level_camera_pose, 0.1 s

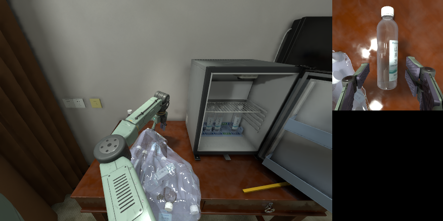R -53 490 624, -12 99 13, 74 0 68, 68. Base. Camera 592, 0 48 88, 100 0 0
R487622406488599513574500568068 B500500500

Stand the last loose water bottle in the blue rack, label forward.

R485625407488598513573500568068
